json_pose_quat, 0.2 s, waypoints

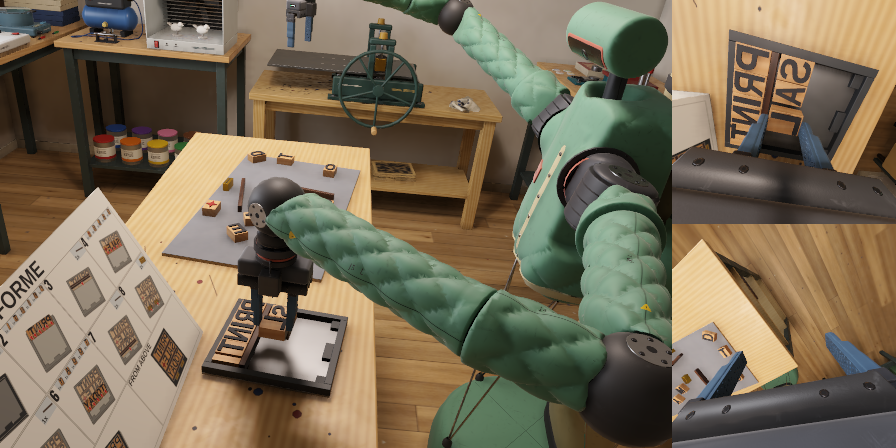R 857 -498 301, 0 0 -100, -22 -98 0, 110. L 639 553 61, 0 0 -100, -100 -1 0, 44. Base. Camera 456 1272 652, 11 -87 -48, -98 -17 8
{"right": {"position": [0.857, -0.498, 0.301], "rotation": [0.001, 0.994, -0.112, -0.001], "gripper": 0.110}, "left": {"position": [0.639, 0.553, 0.061], "rotation": [0.000, 0.711, -0.704, 0.000], "gripper": 0.044}, "base": [0.000, 0.000, 0.000]}

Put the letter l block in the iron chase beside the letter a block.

{"right": {"position": [0.857, -0.498, 0.300]}, "left": {"position": [0.638, 0.553, 0.049], "gripper": 0.038}}
